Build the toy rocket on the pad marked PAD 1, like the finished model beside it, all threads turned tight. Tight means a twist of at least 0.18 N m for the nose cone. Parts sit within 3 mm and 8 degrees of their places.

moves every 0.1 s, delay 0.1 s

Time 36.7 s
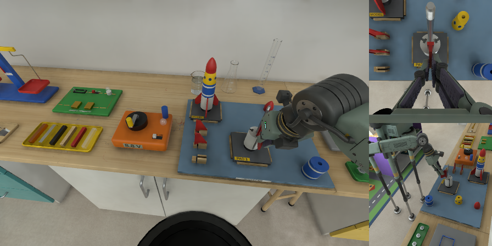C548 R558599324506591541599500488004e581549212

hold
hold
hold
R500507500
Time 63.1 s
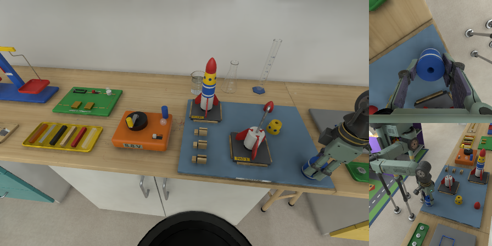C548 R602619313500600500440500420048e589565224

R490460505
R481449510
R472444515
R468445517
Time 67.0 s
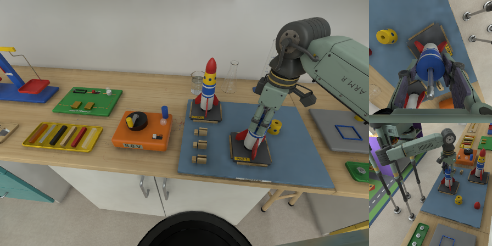C548 R559596337500600500440500420048e589551253

R500501500500500500521
hold
hold
hold
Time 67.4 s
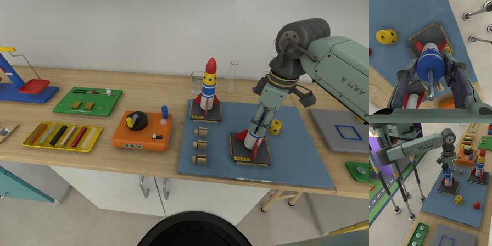C548 R559596337500600500440500420060e589551253

hold
hold
R500494500
R500485500
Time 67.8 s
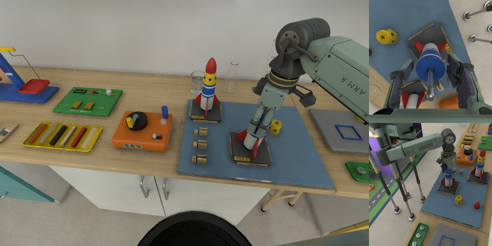C548 R559596337500600500440500420070e589551253

R500476500500496500500
R501470498500489501500
R506473498500481501500
R514481499500473501500e499497499
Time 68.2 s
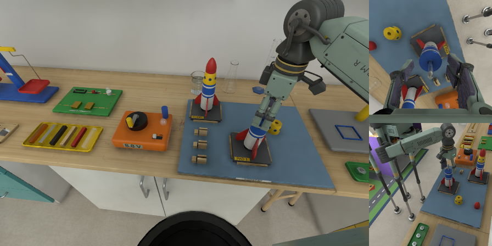C548 R560585337499600500452500412070e588547254

R526493504500470500500e499498498
R538504509500471499500e501503500
R545514515500475499500e500501503
R548523521500480499500e501506510
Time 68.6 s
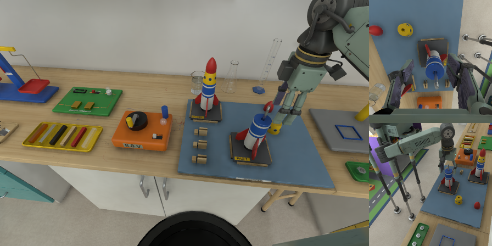C548 R574585340499600500490500400070e588548254

R544530528500486499500
R537537534501491499500
R524538534501495499500
R510537531
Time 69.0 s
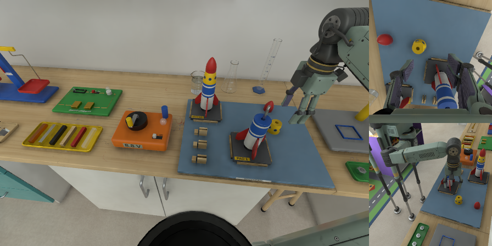C548 R589598352499600500505500400070e588554263

R501533525
R497526515
R497516506
R498507502
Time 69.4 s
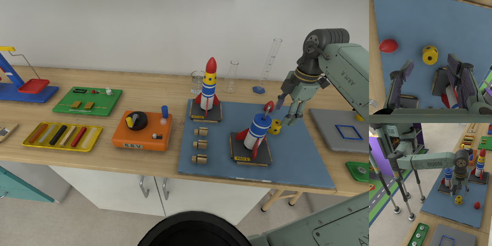C548 R589609359500600500506500400070e588559269

hold
hold
hold
R499511500
R499522500
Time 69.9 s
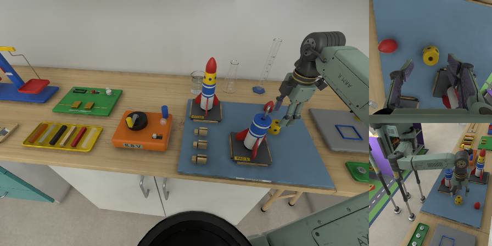C548 R589610359500600500506500400070e589560269

R500530500
R500529499
R499525499
R500518500
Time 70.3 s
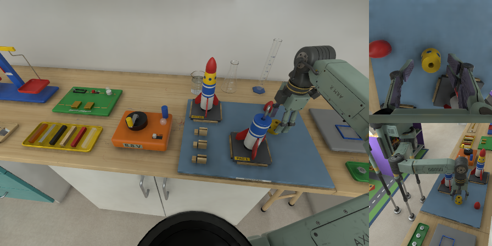C548 R589621359500600500506500400070e590566268

R500508500
hold
R500500500
hold
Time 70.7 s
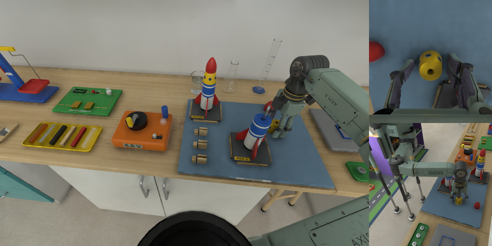C548 R589625359500600500505500400070e590567268

R500500500500500501469
hold
hold
hold
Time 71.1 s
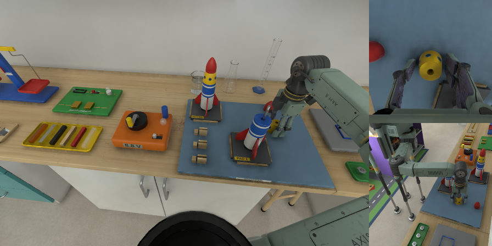C548 R589625359499600500506500400055e590567268

hold
hold
hold
hold
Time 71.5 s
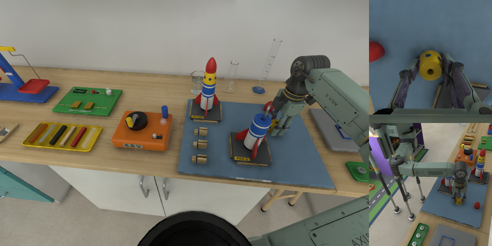C548 R589625359499600500505500400046e590567268

R500498500
R500489500
R499477499
R495463496
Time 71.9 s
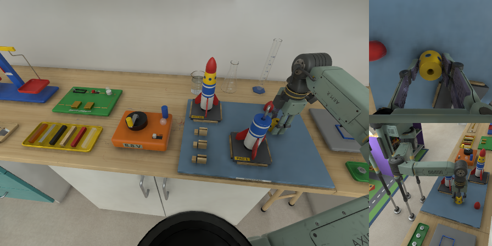C548 R588620359499600500506500400046e590565268

R490451493500499500500
R484445488499497500500
R480443485499496500500e495473493
R478445484499496501500e495476493
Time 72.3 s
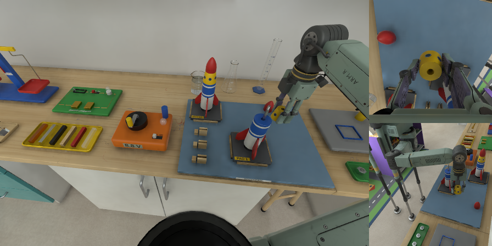C548 R583599354500600500509500400046e588554265

R478445484500496501500e494476493
R476446483500496501500
R474449481499496501500
R471454478499496500500
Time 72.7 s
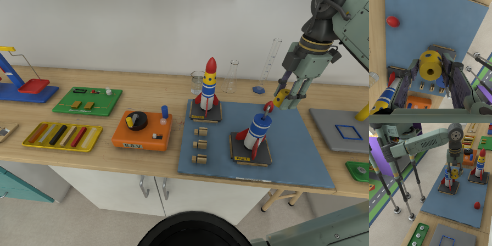C548 R573577347499600500514500401046e585543262

R469462476500496500500
R471478477500496500500
R477494481499497500500
R486507489
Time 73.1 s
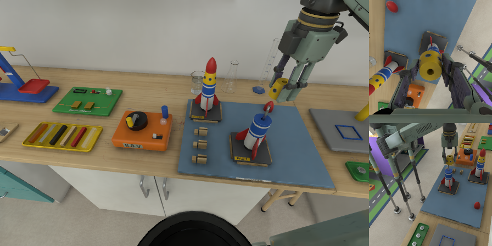C548 R561566338500600500519500402046e583537257

R494512496
R499510499
hold
hold
